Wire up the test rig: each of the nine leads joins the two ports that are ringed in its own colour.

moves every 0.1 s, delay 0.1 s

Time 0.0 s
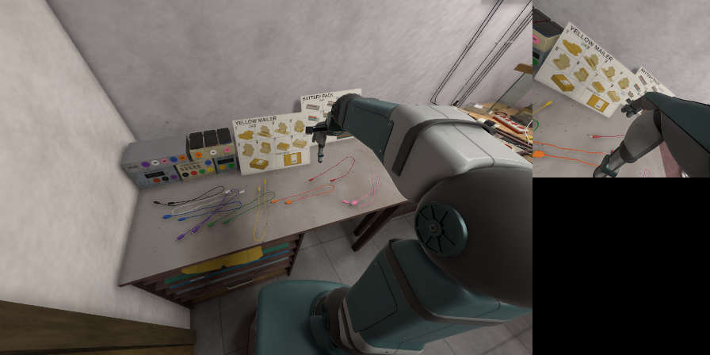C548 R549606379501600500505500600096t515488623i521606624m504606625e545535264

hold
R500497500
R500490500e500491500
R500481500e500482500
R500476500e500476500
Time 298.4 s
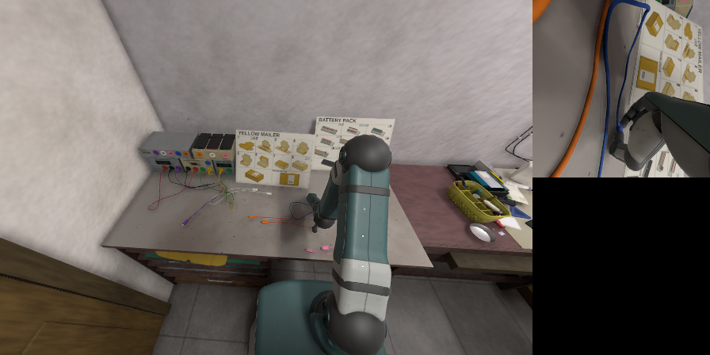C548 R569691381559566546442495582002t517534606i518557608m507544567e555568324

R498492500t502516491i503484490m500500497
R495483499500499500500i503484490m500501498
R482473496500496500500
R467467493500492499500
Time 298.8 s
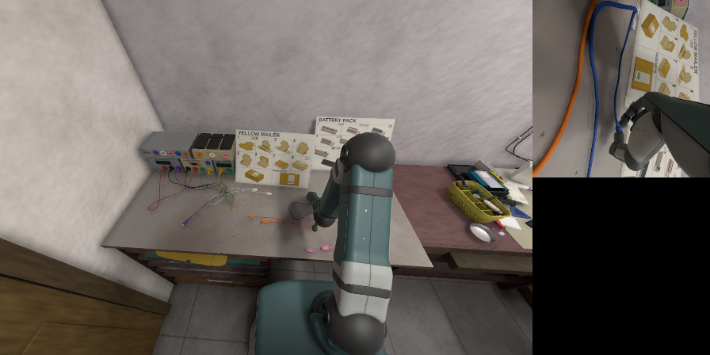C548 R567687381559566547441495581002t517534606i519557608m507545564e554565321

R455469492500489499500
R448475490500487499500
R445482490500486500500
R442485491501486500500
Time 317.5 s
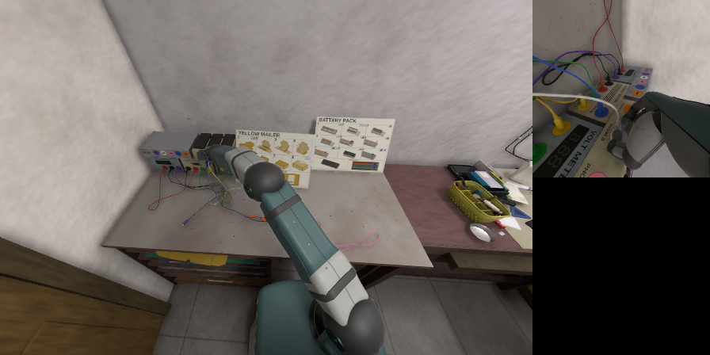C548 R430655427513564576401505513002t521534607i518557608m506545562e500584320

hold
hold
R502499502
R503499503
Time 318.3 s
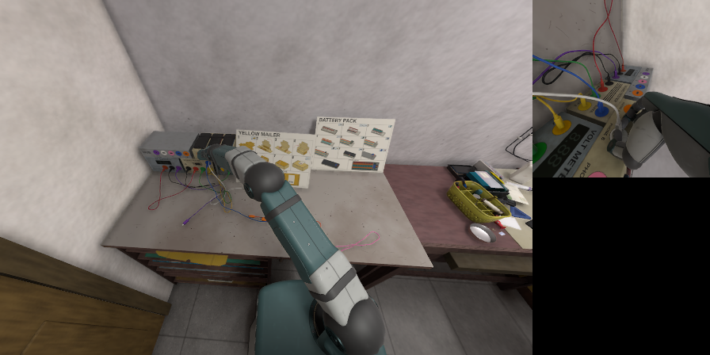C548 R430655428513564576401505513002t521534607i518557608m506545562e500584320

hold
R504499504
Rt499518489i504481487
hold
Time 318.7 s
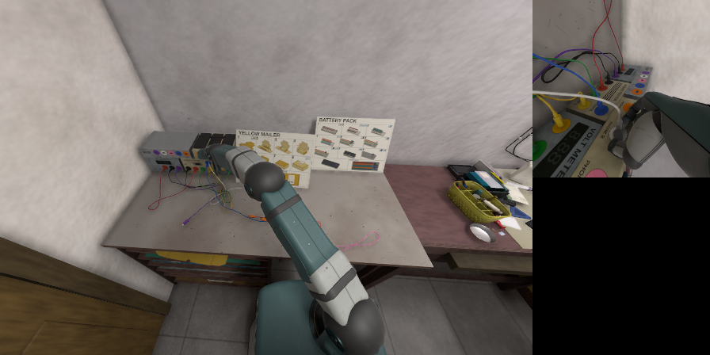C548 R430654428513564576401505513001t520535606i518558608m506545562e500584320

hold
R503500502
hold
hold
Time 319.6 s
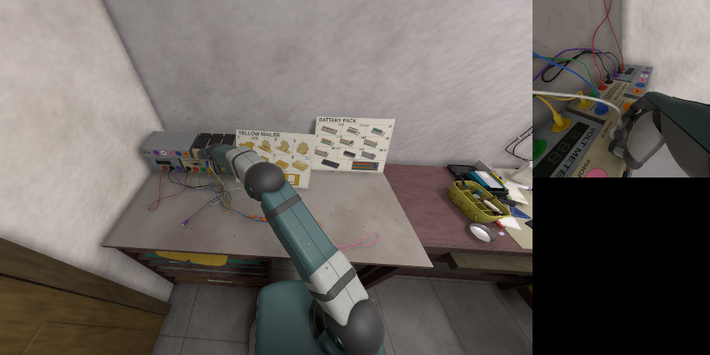C548 R431654428513564576401505513001t519535606i519558609m506545562e500584320

R505503506
R505503506t500517490
hold
hold
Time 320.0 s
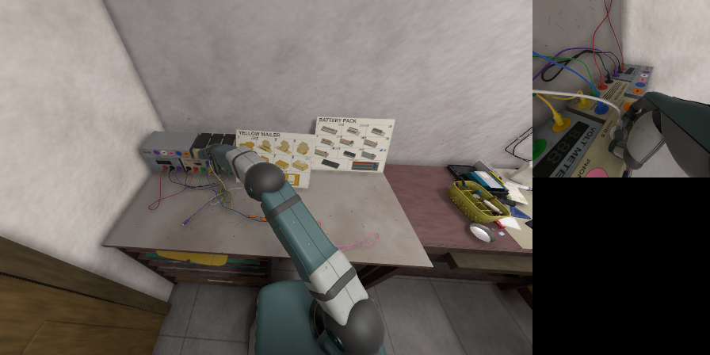C548 R431654429514564576401505513001t519535606i519559608m506545562e500585321

R503503506
R503503507
hold
R503503507
hold
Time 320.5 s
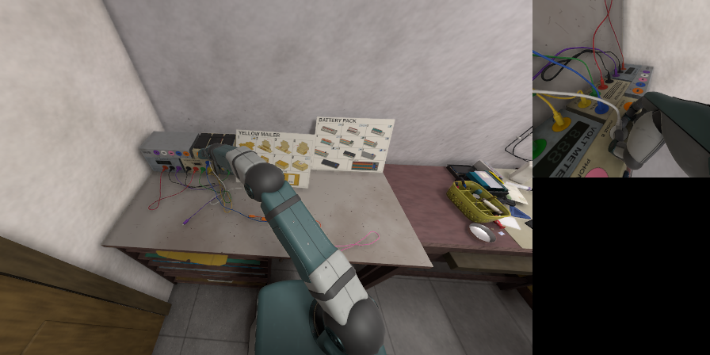C548 R431655429514564576401505513002t519535606i519558608m506545562e500586321

hold
R503502505t500510495i501490495
R503502504t500501500i500499500
R503502502t500498500i500502500
R503501500t500495502i500504500
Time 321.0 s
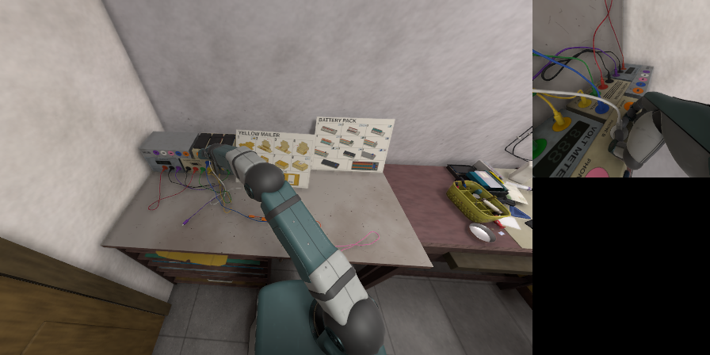C548 R431655429514564576401505513002t519535605i518559608m506545562e500585321

R502498494t499493501i499506500m500499503
R501494485499500501500t499497500i499502500m500499505
R508488471496503505500t499495500i499507500m500500506
R519485461493507510500t498496500i499504500m500500506
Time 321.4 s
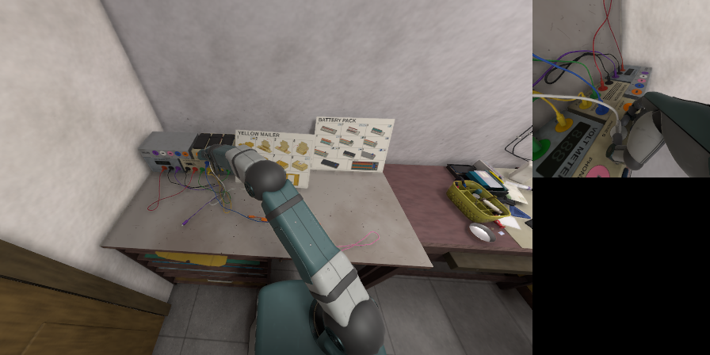C548 R431653425513565575401504513009t519530606i518564608m506544566e500582319

R535490460490512513500m500500506
R546498463488515514500m500499505
R552507468487516513500
R553511469487516510500
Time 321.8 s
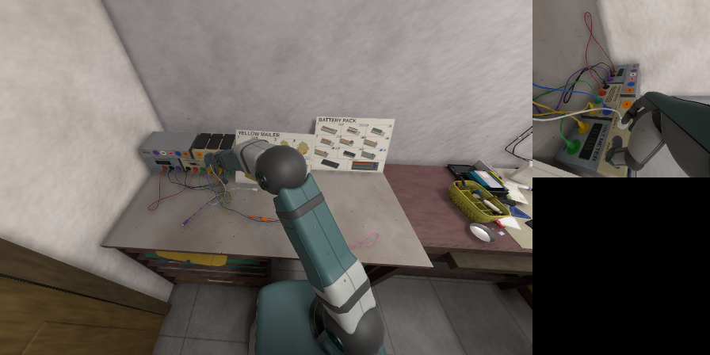C548 R445651409512576564405489530015t517526606i517568608m506544573e508564310

R555515471487515507500m500500501
R554518472488514506500
R554519472489514505500
R553520472489514504500
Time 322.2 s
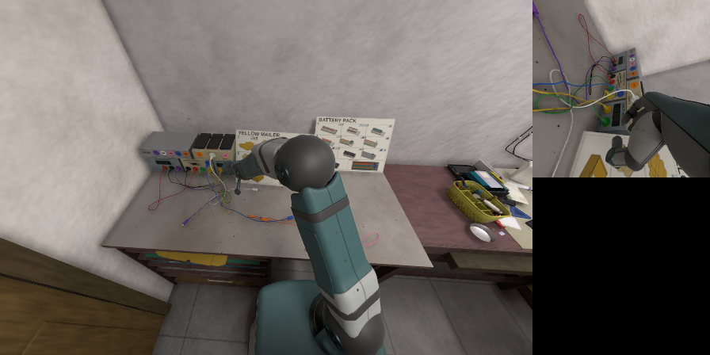C548 R466657396514587548415486551015t517526606i517568608m506543574e517555304

R553520472490513503500
R554520473491513503500
R554520473492514503500
R553519472492514503500
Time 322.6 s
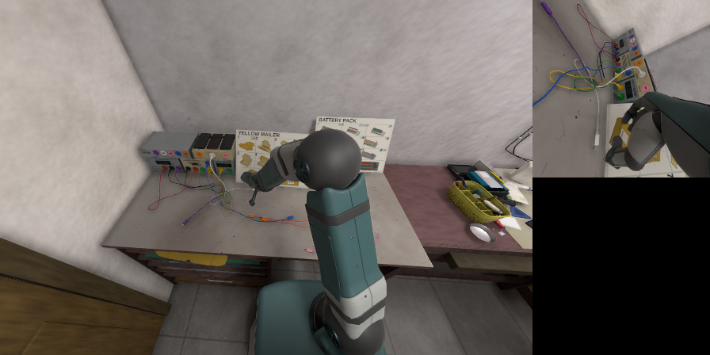C548 R487666384516593533427489567015t517526606i517568608m506543574e524550300

R553519472492514503500
R554519472493515503500
R554520473493516503500
R553519473494516503500
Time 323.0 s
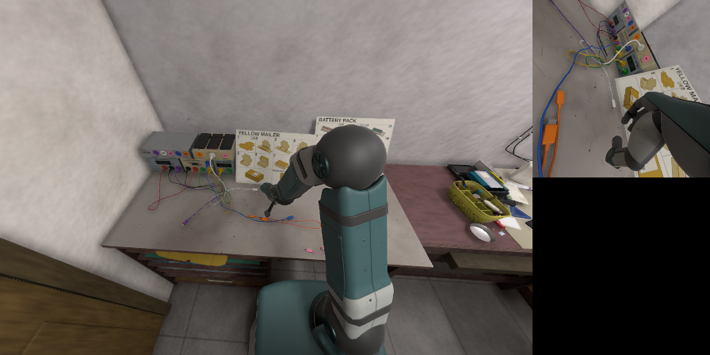C548 R508674371517596520443493582015t517526606i517568608m506543574e531547299

R551519474494516502500
R548517475495515502500
R538513481496512501500
R526509488497508501500
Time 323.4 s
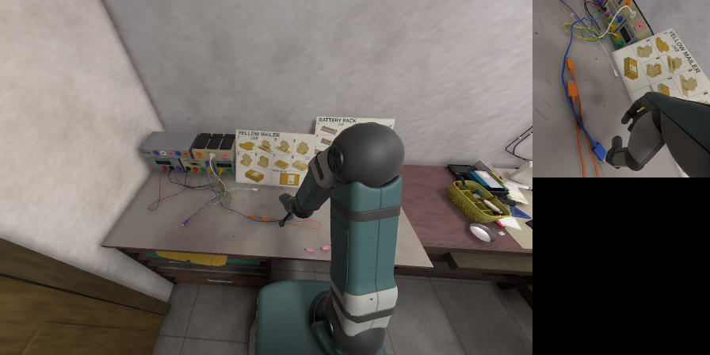C548 R527681360516598509462497592015t517526606i517568608m506543574e537547300

R513504495
hold
hold
hold
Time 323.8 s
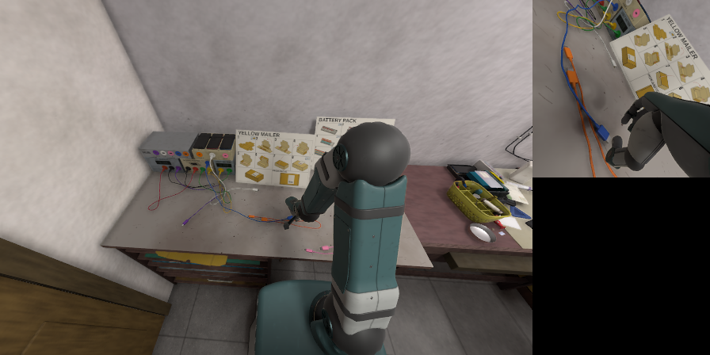C548 R532683358516599506467499594015t517526606i517568608m506543574e540547301

R501500500500500500500
hold
R503502501500502501500t500502499i500498499
R509505503499506502500t501506498i501494498m500500498
R515509506499510504500t500503499i500497499m500500499
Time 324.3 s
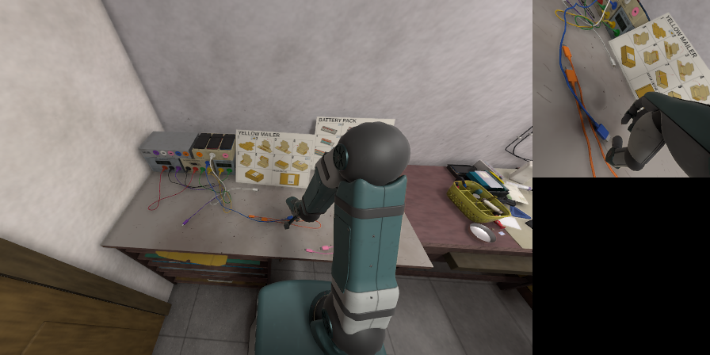C548 R533683358515599506469499595014t517526606i517567607m506543574e540547301

R521513508499513505500t501506498i501494498m500500498
R519517507499512505500t500499500i500499500m500500501
R511520504499508503500t500498501i500502501
R498517499500502502500t500497502m500500502
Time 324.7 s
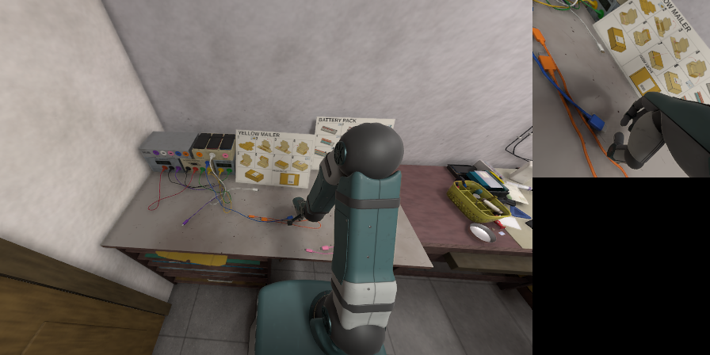C548 R539689360509600502484499599007t518531605i518563606m506543573e543551307

R485509495500497501500
R478502492500494500500
R478500492500493500500
R484501495500495500500t500505500i500496500
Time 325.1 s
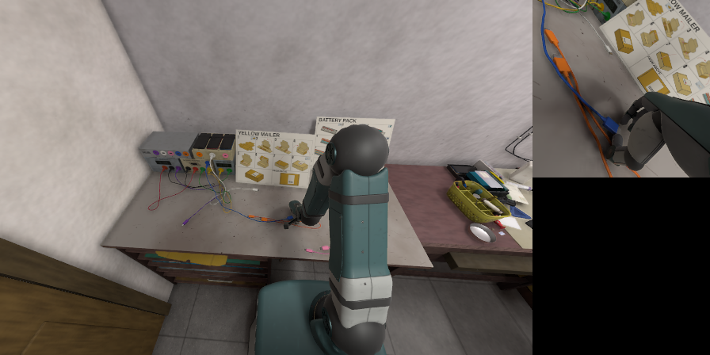C548 R534692359508600502480499598011t518528606i518566607m506543574e541554311

R491503498
R496503499i500495500
Ri500496500
Ri501496501
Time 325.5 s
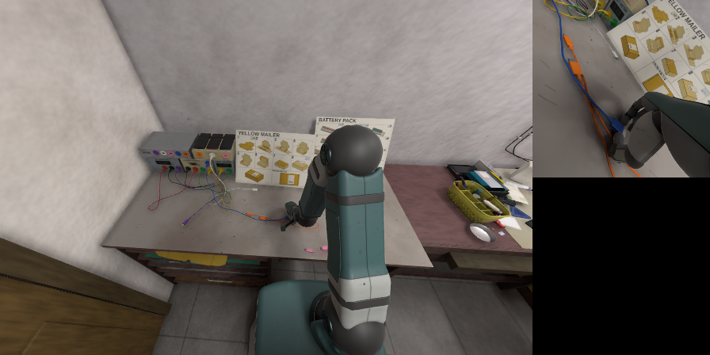C548 R530693358508600503477499597005t517532606i518562607m506543574e538554311

Rt501501499i500497499m500500499
R499502499t502510495i502490495m500500497
Rt503517491i503484491
Rt503518490i504483490m500500497
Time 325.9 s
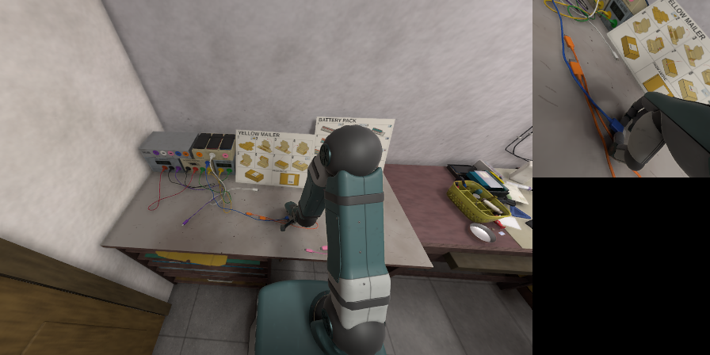C548 R530693358508600503477499597004t517533606i518560607m506543572e538554311

Rm500500497
Rt502519490i503482490m500500497
Rm500500497
Rm500500497
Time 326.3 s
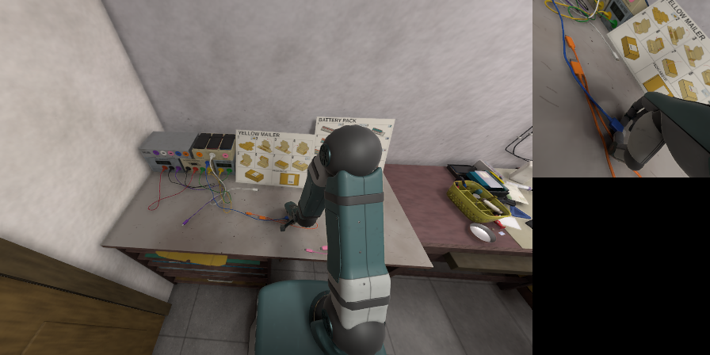C548 R530693358508600503477499597004t518533606i519560608m506543569e538554311

R500498499
R500490499t502518490m500500497
R500475499500499500500
R499458499i502483489m500500497
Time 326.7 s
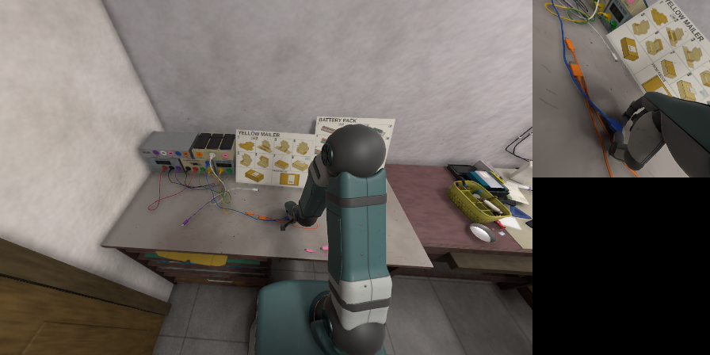C548 R530690357508600502477499597003t517533607i520560608m506543566e538553309

R497447499500499500500t502517490m500501498
R496443498500499500500
R496443499m500501499
R495443500500499500500
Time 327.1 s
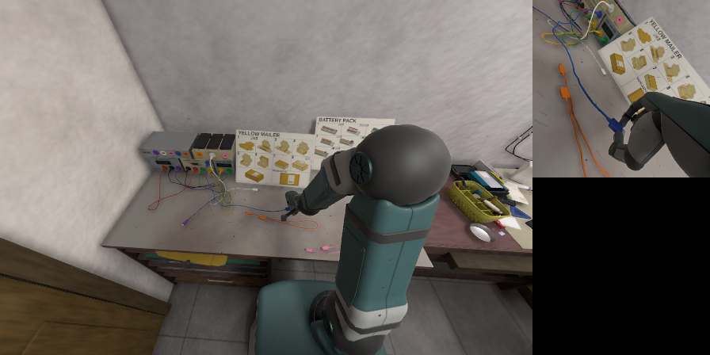C548 R529669357508600503475499597004t517533607i519560608m506544563e541541289

R495445507
R495448517499500500500
R498461532499502501500
R501480545499505502500
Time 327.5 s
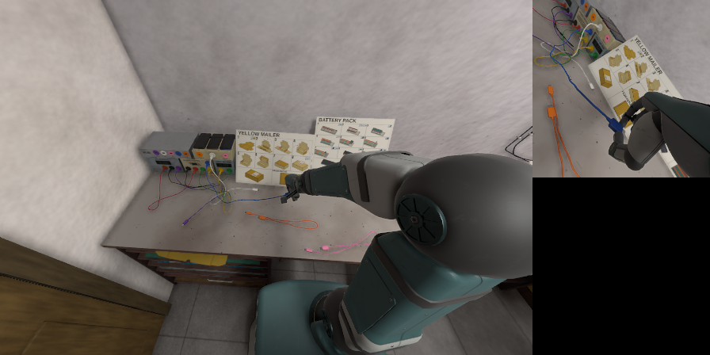C548 R527647361508600503475499597004t517533607i519560608m506545563e543535269

R505505548499506502500
R508529541499505501500
R510545527500504501500
R510554512501504501500
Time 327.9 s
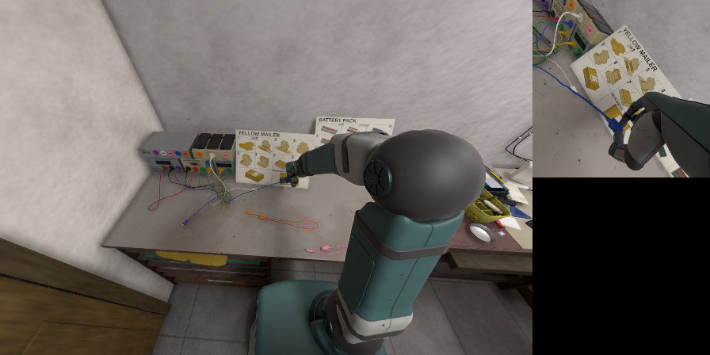C548 R529651378506600500482501598004t517533607i519560608m506545563e542539282

R511557502
R511558497501502500500
R512557497500502500500
R512556497500503500500
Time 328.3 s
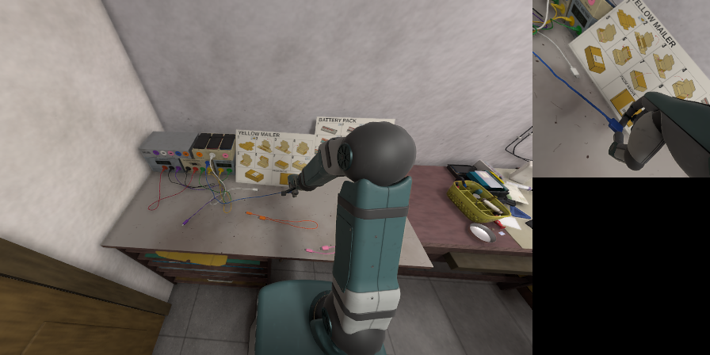C548 R532671380505600501485500599004t517533607i519560608m506545563e542547300

R511547498
R509534498501502500500
R506519499
R503508499
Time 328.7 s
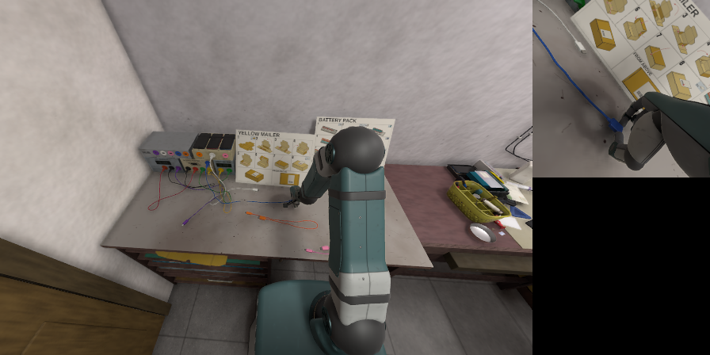C548 R537691379505600501489500599004t517533607i519560608m506545563e542557314

hold
hold
hold
Rt501509496i501491496
Rt500501500i500499500
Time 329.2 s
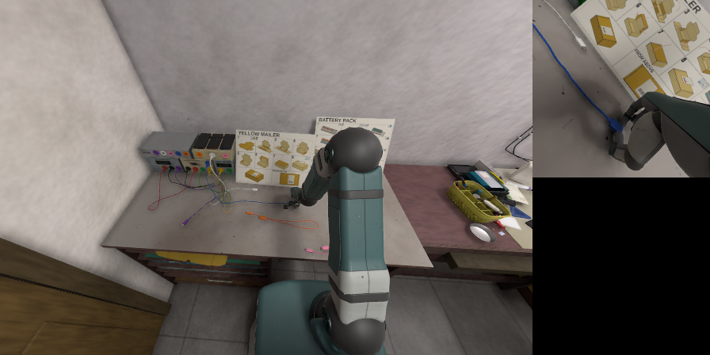C548 R537692379505600501489500599004t517533607i519560608m506545563e543558316

Rt500498500i500502500
Rt500495500i500504499
Rt499493500i499509499m500499503
Rt500493501m500499506
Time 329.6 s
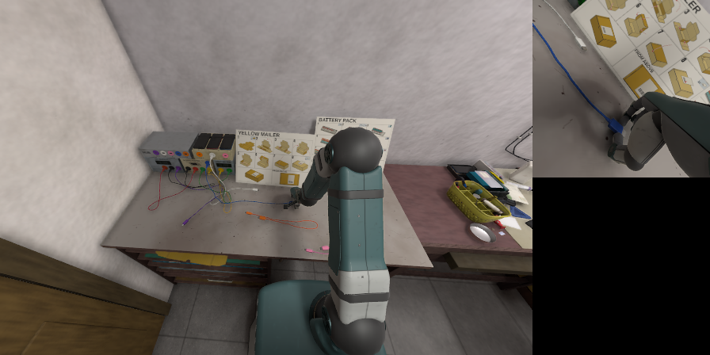C548 R537692379505600501489500599009t517530607i519562608m506545563e543558316

Rt500497500i499504500
Rt500500499m500500506
Rm500500506
hold
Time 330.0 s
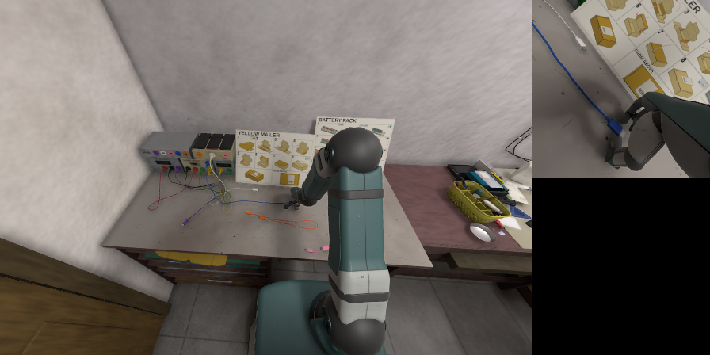C548 R537692379505600501489500599015t517526607i518568608m506544570e543558316

R501495500m500500503
R502486501
R504479500500501500500
R507478500500502500500
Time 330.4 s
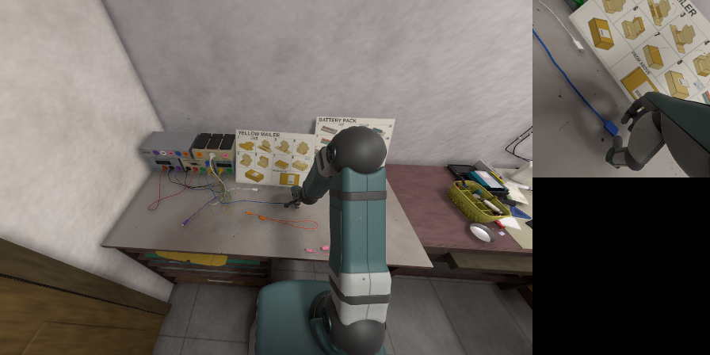C548 R537689379505600501489500599014t517526606i518568608m506543574e543557314

R507483500
R504491501
hold
hold
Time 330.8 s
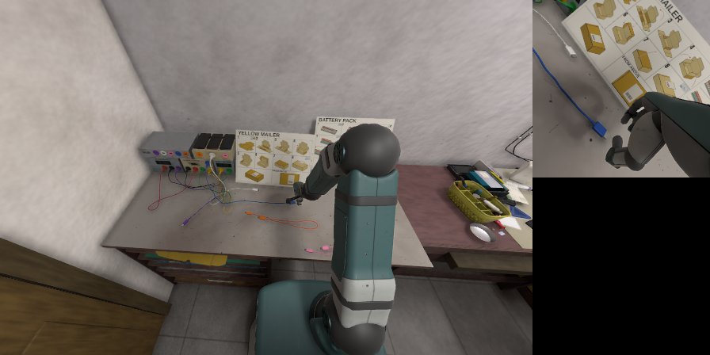C548 R539683379505600501491500600014t517526606i518568608m506543574e544552309

hold
R493499498500501502500t500501500i499499499
R483497495500501504500
R468494490500501507500i500499500
R455492487500502509500
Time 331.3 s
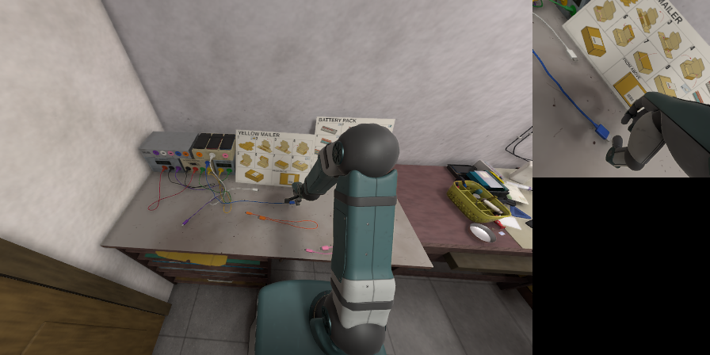C548 R536683378503600501492500600014t517527606i517568607m506543574e543552308

R446491484499502511500
R442492482498502512500
R440497481498503513500
R440503482499503514500
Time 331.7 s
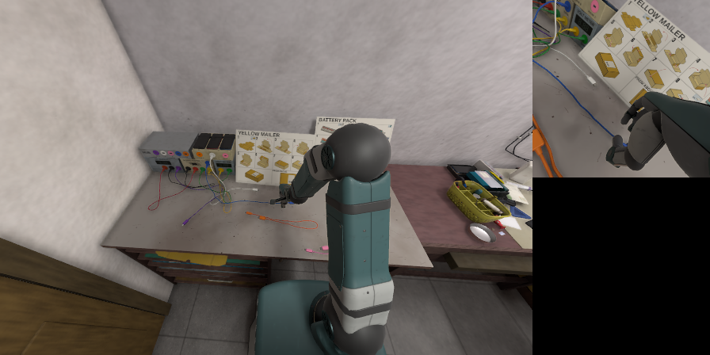C548 R516679372489599500494499600013t517527606i517567608m506543574e535549304

R442511483499502513500
R447516484499501512500
R460515487500501510500
R474511492500501507500
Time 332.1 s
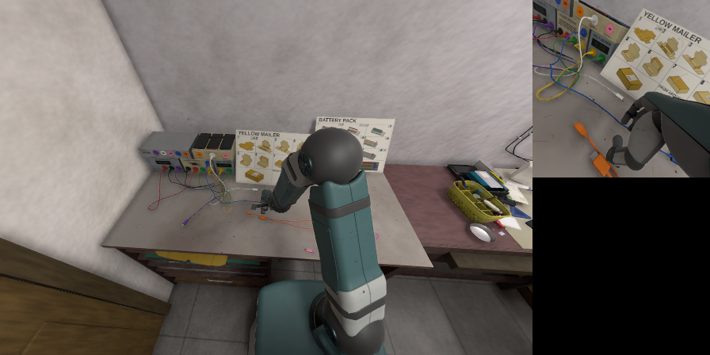C548 R493683366472596499498500600013t517527606i517567608m506543574e526552305

R487505496
R494502498
hold
hold
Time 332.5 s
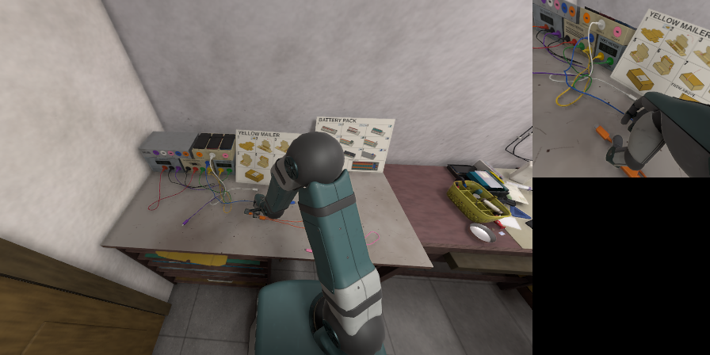C548 R486685364466594499499500600013t517527606i517567608m506543574e521555307

R495501500501499500500
R489503499501497500500
R485509499500496500500
R486514499500497500500
